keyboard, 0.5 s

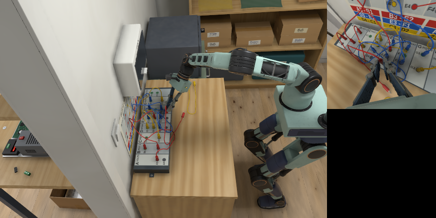R -82 1121 981, -47 81 -34, -59 1 81, 13. Base. Camera 2005, -7 75 65, 100 10 0

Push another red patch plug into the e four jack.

> a4 f24 s1 x13
